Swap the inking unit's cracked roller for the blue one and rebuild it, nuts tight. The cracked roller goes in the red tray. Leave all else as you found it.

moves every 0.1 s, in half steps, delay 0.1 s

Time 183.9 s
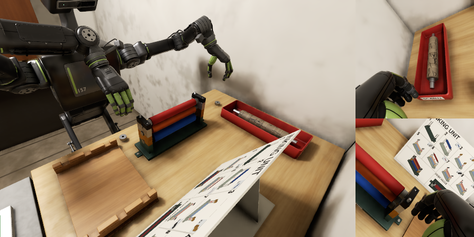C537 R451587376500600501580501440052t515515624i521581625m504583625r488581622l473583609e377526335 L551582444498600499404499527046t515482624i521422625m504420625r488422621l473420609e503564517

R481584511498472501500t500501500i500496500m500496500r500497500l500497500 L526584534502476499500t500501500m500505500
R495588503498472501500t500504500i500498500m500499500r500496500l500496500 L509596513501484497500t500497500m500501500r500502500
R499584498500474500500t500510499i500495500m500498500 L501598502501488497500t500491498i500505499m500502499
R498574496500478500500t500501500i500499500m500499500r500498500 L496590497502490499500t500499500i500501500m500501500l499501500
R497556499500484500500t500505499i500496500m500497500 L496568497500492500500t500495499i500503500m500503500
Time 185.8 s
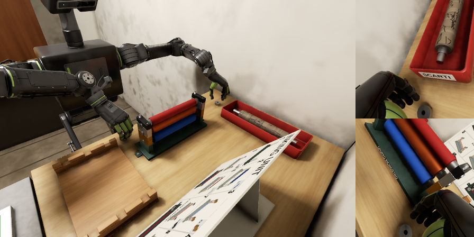C537 R448617378499600500595501468040t515519624i521574625m504574625r488575622l473578609e380542327 L556615450500600499400500506039t515480624i521426626m504426625r488425621l473423609e500572521

R497530499e513516499 L500530500
R498526501e513512499 L497524499
R496514502 L497514499
hold
hold
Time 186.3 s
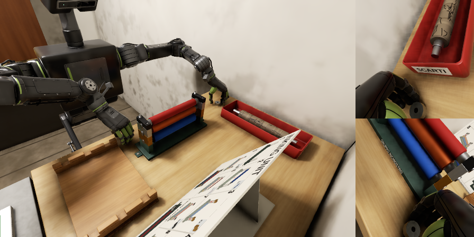C537 R447623378499600500595501468040t515519624i521574625m504574625r488575622l473578609e383546326 L557621450500600500400500506039t515480624i521426626m504426625r488425621l473423609e500572521

Rt500505500i500494500m500495500r500494500l500493500 Lt500494500i500507499m500505500r500506500l500506500
Ri500497500m500499500l500494500 Lt500490500m500510500r500511500l500510500
Rt502524494i500488497m500494498r500494500l500495500 Lt500494500m500506500r500505500l500505500
Rt500503500i500495500m500496500r500494500l500495500 Lt500497500i500504500m500504500r500505500l500505500
Rt499494502i500502501l500495500 Lt500502500i500504500m500499500
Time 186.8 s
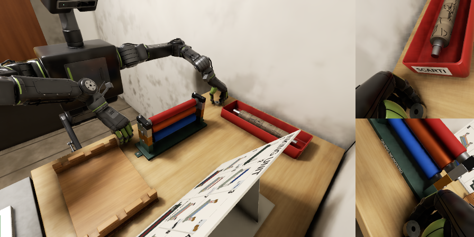C537 R447623378499600500595501468023t516531622i521569625m504569624r488569622l473571609e383546326 L557621450500600500400500506026t515473624i521432625m504433625r488433621l473431609e500572521

Rm500497501 Lt501491498i500503499m500502499r500504500l500504500
Rt500500501i500498499m500498500 Lt503467487i500514495m500509497
Rt503528491i500484496m500494498 Lt507450471i499525489m500514494
Rt506548476i499473490m501488495 Lt508449467i499531486m500517493
Rt508553465i499467485m501484493r500497500l500497500 Lt506456474i500531487m501517493r500501500l500501500
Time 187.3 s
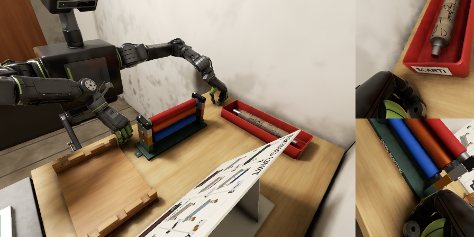C537 R447623378499600500595501468021t515531624i521567625m504565625r488565622l473567609e383546326 L557621450500600500400500506019t516467622i519431625m503433625r488437621l473435609e500572521

Rt508548468 Lt504464481i501529489m502515494
Rt507542475i499467486m501484494r500497500l500497500 Lt502470486i500526491m502513495r500501500
Rt505536482i499473490m501486495r500498500 Lt501474489i501520494m501512496
Rt504529487i498477492m500490496 Lt500478492m501510497
Rt503522491i498481494m500492497 Lt500480493i500518495
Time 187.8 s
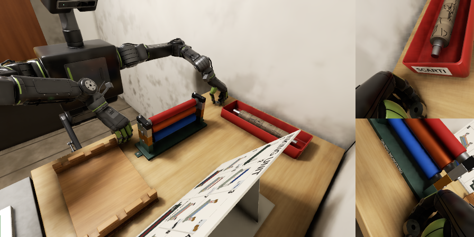C537 R447623378499600500595501468019t515533623i520568625m504566625r488561622l473563609e383546326 L557621450500600500400500506020t516468623i521432625m504434625r488438621l473436609e500572521

R499496498t502514495i501485496m500494498 L497494499500498500500t500483494i499515496m500508497
R499484498500498500500t500506499i501490498m500497499 L497476499500490500500t501484495i499511497m500507498
R499468498499496498500t500505499i500489498m500496499 L496454497500480500500t502485495m500506498
R497448499499492498500t501511497i499488497 L491440491500472500500t502483495
R496434502500490500500t502515496 L483436482502466499500t503480493i499513496m501508497
